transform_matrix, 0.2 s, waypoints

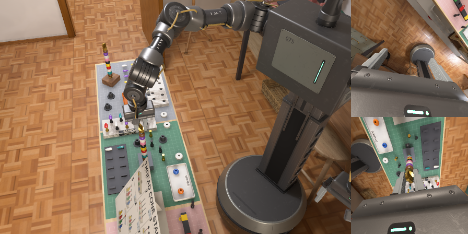R 654 -278 250, 0 0 -100, 91 -42 0, 21. L 484 402 403, 0 0 -100, 0 -100 0, 110. Camera 1032 405 1160, -42 -52 -74, -78 63 0
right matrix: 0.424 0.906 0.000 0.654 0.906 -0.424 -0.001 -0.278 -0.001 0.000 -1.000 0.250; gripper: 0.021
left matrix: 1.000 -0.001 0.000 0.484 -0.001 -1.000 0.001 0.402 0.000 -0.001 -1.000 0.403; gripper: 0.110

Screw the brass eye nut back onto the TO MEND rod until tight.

right matrix: 0.672 0.741 -0.001 0.654 0.741 -0.672 -0.001 -0.279 -0.002 0.000 -1.000 0.240; gripper: 0.000
left matrix: 1.000 -0.002 0.000 0.483 -0.002 -1.000 0.001 0.403 0.000 -0.001 -1.000 0.403
